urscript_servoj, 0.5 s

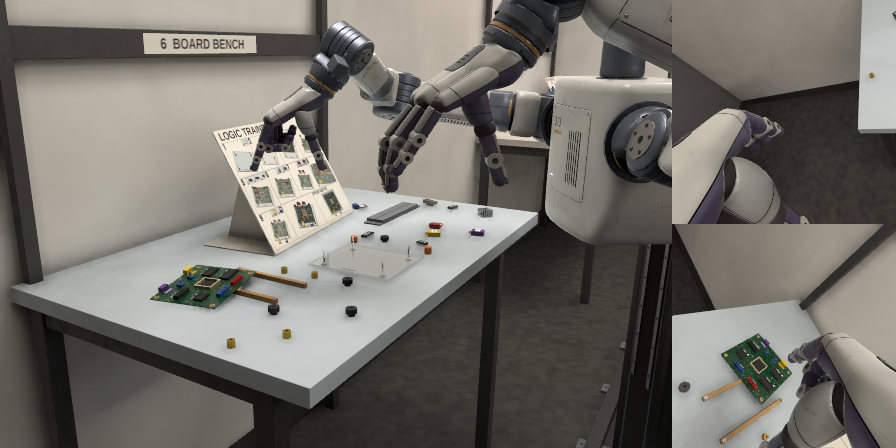R joints 96 13 -74 82 -121 93 -116, 628 9 242, 0 0 -100, 100 0 0, 72, tips 15 -12 123, 15 106 124, 6 44 75, -10 40 66, -21 39 60. L joints 18 98 14 110 95 -83 24, 440 444 304, -1 -1 -100, -100 -2 1, 96, tips 15 12 123, 21 -106 124, 4 -106 125, -13 -107 122, -28 -104 102. Torso joints 594. Base. Camera 573 1092 433, -3 -96 -27, -100 3 0
servoj([1.6794, 0.2352, -1.2916, 1.4387, -2.1060, 1.6261, -2.0279]) # right
rq_move(64) # right
set_thumb([0.015, -0.012, 0.123]) # right
set_index([0.015, 0.106, 0.124]) # right
set_middle([0.006, 0.044, 0.075]) # right
set_ring([-0.010, 0.040, 0.066]) # right
set_little([-0.021, 0.039, 0.060]) # right
servoj([0.3148, 1.7112, 0.2431, 1.9278, 1.6616, -1.4494, 0.4113]) # left
rq_move(0) # left
set_thumb([0.015, 0.012, 0.123]) # left
set_index([0.021, -0.106, 0.124]) # left
set_middle([0.004, -0.106, 0.125]) # left
set_ring([-0.013, -0.107, 0.122]) # left
set_little([-0.028, -0.104, 0.102]) # left
set_torso([0.594])
set_base([0.000, 0.000, 0.0000])

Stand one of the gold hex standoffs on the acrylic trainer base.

set_index([0.016, 0.106, 0.124]) # right
servoj([0.5664, 1.5916, -0.1064, 2.0384, 1.5024, -1.4388, 0.5582]) # left
set_base([0.000, 0.000, -0.0002])
